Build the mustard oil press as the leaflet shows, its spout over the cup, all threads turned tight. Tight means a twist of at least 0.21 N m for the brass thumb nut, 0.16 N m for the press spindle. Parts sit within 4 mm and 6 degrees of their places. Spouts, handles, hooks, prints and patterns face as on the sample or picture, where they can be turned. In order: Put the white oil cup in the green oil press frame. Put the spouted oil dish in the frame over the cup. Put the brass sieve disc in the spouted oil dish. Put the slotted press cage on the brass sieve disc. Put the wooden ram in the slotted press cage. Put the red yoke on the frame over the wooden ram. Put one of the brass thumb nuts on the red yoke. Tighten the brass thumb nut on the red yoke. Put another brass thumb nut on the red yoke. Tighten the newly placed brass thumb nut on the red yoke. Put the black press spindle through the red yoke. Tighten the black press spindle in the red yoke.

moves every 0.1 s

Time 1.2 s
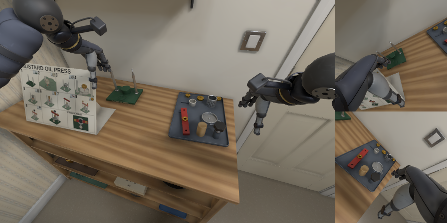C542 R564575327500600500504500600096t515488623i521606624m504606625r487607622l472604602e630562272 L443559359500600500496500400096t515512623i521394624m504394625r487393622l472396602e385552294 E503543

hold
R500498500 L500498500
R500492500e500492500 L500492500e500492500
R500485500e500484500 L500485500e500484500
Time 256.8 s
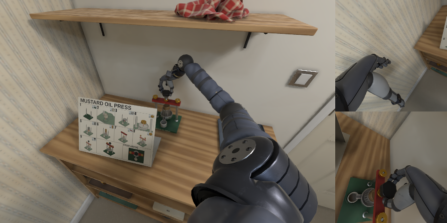C541 R498609420500600500423500564043t515517624i524576626m506575625r490543556l478542551e562586346 L365560269500600500574500432096t515512623i521394624m504394625r487393622l472396602e377553183 E453541

R500500500500555500500t501517497i499490498m500491497
R500500501500556500500t501516497i499491498
R500501501500557500500m499492498
R500500501500558499500t501519497m499492498
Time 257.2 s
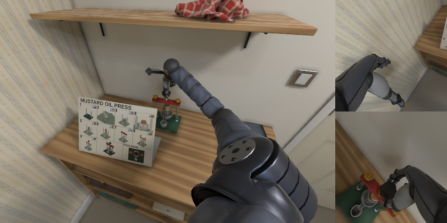C541 R498609421499600500493500600044t515516624i524575625m506575625r490543556l478542551e555593345 L365560269500600500574500432096t515512623i521394624m504394625r487393622l472396602e377553183 E453541

R500500501500558499500t502522496i499490499m500491498
R499500501500558499500t502524495i498489498m500490497
R499500500500552499500
R499500500500536499500t503523495i499491498
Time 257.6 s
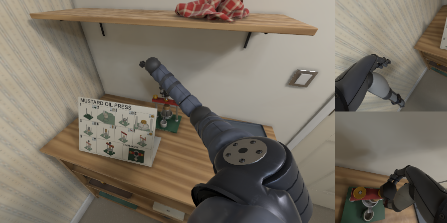C541 R499609421499600501568500574043t513516624i524574625m506574625r490543556l478542551e534592348 L365560269500600500574500432096t515512623i521394624m504394625r487393622l472396602e377553183 E453541

R500500500499521499500t504522496m500491497
R499497502500515500500e472498498
R499498502500514500500e457506490
R500500501499514499500t505520497i499492499m500491498e459503490
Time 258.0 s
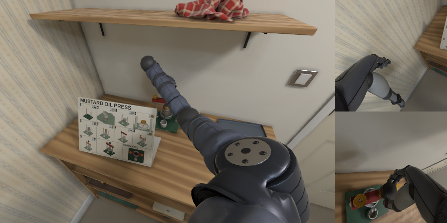C541 R498609421499600501586501551043t512516624i524574625m506574625r490543556l478542551e521593346 L365560269500600500574500432096t515512623i521394624m504394625r487393622l472396602e377553183 E453541

R499500500499513499500t506520497i499493499m500492498e469495495
R499500501499513499500t506519497e476491497
R499500501500513499500t505518497e478490498
R499500501500508499500t505517497m500493498
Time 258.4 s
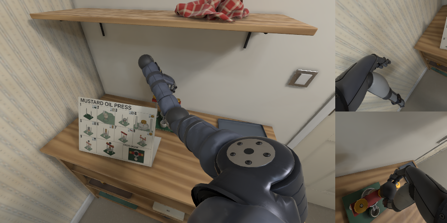C540 R499609421500600501594500535044t514516624i524575626m506575625r490543556l478542551e510590345 L365560269500600500574500432096t515512623i521394624m504394625r487393622l472396602e377553183 E453541

Ri499493499
R499500501499500500500
Rt505519497i499492499m500492498
Rt504516498i499493499m500493498
